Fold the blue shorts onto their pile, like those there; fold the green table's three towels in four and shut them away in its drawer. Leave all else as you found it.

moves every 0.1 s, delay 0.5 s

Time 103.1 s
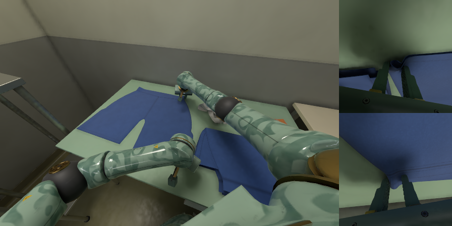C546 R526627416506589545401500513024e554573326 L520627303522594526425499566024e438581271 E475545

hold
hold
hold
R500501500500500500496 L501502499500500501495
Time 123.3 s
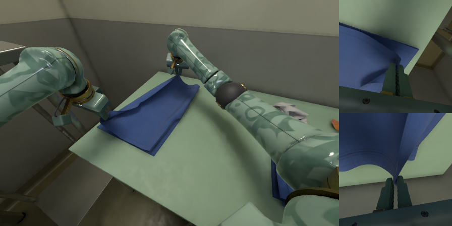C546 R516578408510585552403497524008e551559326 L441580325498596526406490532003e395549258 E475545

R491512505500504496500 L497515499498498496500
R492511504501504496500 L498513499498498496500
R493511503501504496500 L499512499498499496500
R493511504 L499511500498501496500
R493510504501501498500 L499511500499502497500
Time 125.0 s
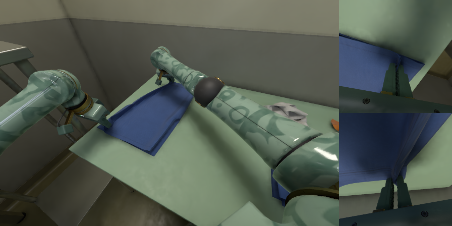C546 R506593413525581552406507534008e531553323 L439594325515597520407507535003e394561255 E475545

R495498501500500500503 L496499501500500500504
R493497502502498502500 L493498502
R491497503503496505503 L490497504500500500504
R492497503503495506500 L489496504
R492494502504495506503 L490494503500500501503
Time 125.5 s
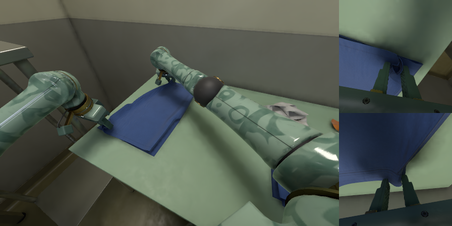C546 R506592413525581552406507534024e530552323 L438594325515597520407507536022e394561254 E475545

R495492499503497504500 L493491501501499503500
R498489497501498502503 L498488500502498506504
R499484496500499501500 L500483498503498507500
R498480495500499501504 L500478497503499507503
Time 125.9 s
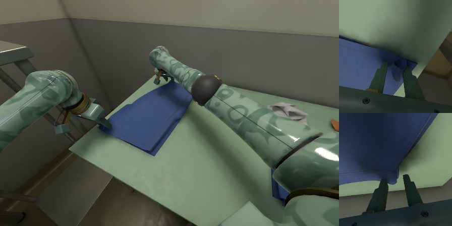C546 R503592415520581555405502531030e531552323 L435594327515597520407507536030e393561254 E475545

R497476493501499502500 L499474496502499507500
R498476492 L499472496502498507500
R499484495 L500481497
L500493499
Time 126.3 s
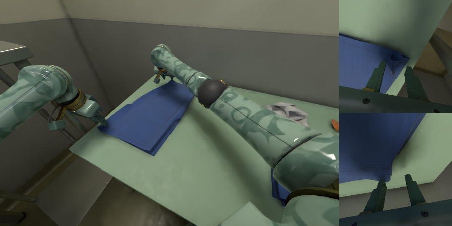C546 R501589415514580559404497527036e535555324 L432591327510597522406502534037e393558254 E475545

hold
hold
hold
hold
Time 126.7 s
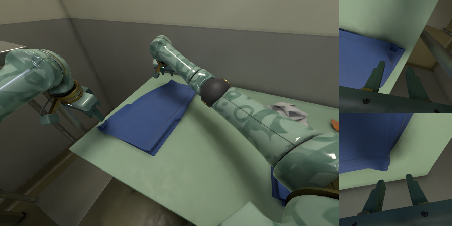C546 R500580412511580559404494526040e537554325 L432581326500597526406491532040e392550255 E475545

R501494496 L513504492501499503480e502503502
R502488492e507499502 L525509485502499506460e504503504
R503486491 L525512484503499507500
R503487492 L517513488503499506500
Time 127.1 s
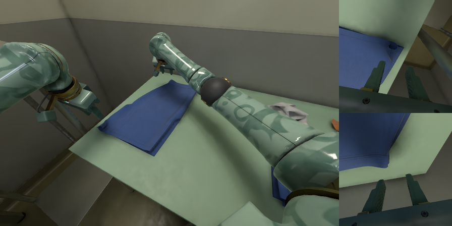C546 R499578412511580559404495526040e537553325 L432579326499597526406490532040e392548256 E475545

R501491493 L509519492501499504500
R502492494 L504522496
R502492494 L502521498
R502492495 L500517498
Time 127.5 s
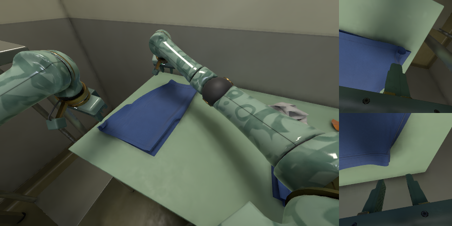C546 R500574410511580560404494526040e539553326 L439582322492596528406483530000e393549257 E475545

R502494496 L497509500
R501495496 L493503502
R501496496 L488500505
R501496497 L484499507
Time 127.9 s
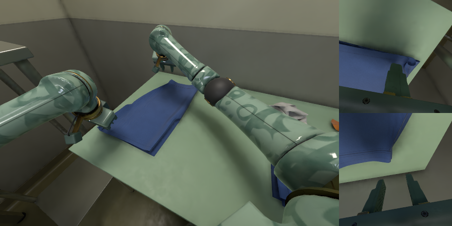C546 R500571407511580559403494526040e541554326 L442591320488595529406479529000e394554257 E475545

R501497497 L480499508
R501497497 L479499509
R501497497 L480499509
R501496498 L482499508
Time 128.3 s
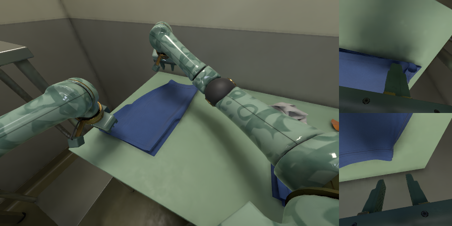C546 R501569406511580559404494526040e541554326 L439594320488595529407480529000e394556256 E475545

R501496497 L486499506
R501495497 L491498504e500504499
R501495496 L497491503
R501494496 L503484503
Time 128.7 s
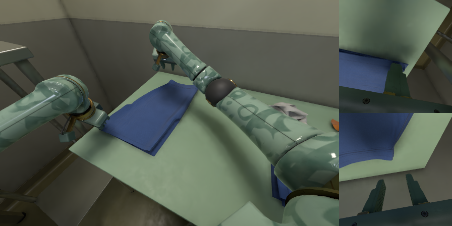C546 R501568405511580559403494526040e541555326 L431594324488595529407480529000e392557254 E475545

R502494495 L507476504
R502493495500499500503 L510472505501500500511
R502494496499494499500 L513474506501498497500
R501495497499488499500 L515478506501497494522
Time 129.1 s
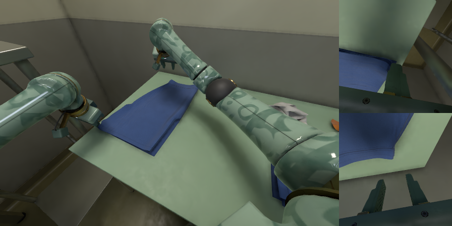C546 R502567404511580559403495526040e542555326 L426593327488595529406480529000e392558253 E475545

R501496497499486499500 L517480506502496493500
R502496497499486498504 L520480506502496493533
R501496497498485498500 L524481506502496492500
R501497498498485498503 L527482506502496492526
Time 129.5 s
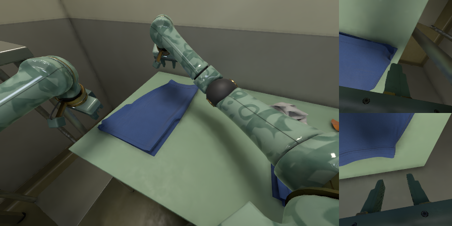C546 R502564402510580559403495522043e543555326 L430582329490595530406481528000e394550257 E475545

R501497498499485498500 L530484506502497493500
R501497498499487499500 L530485506502497494500
R501498499499492499500 L520491504501498495500
R500499499 L507496501
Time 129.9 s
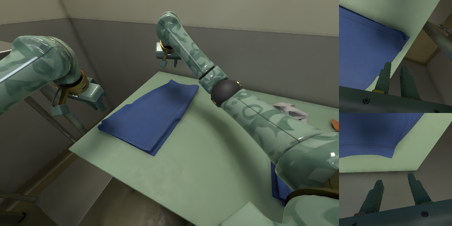C546 R502562401499581559400498501047e548556327 L438574332498595532403491522033e397545260 E475545

hold
hold
hold
B500501494
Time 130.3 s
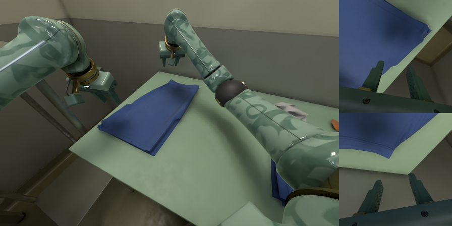C546 R502562400490582556401500483050e551556327 L449568334505594533402499518044e402542264 E475545

B501503483
B502505470
B503507458
B503509447
